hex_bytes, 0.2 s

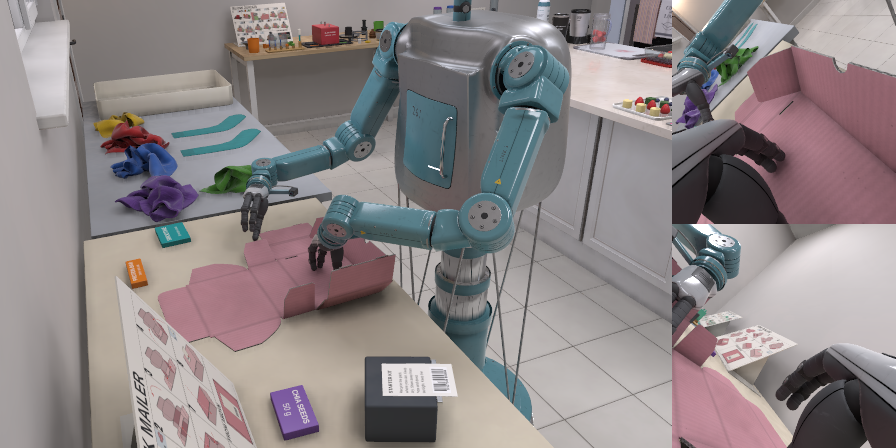R -221 645 1296, -9 71 -70, -8 -70 -71, 59, tips 11 7 124, 21 80 126, 4 80 125. L -42 702 1173, -3 100 1, 44 2 -90, 96, tips 15 10 124, 21 -103 125, 4 -100 126. Base. Camera 718, -1 44 90, 100 3 0

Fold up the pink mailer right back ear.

8098787A380080080080B8188267FF8008008008008008007FE8298008008008000008008008008008008008007E37F2800800800
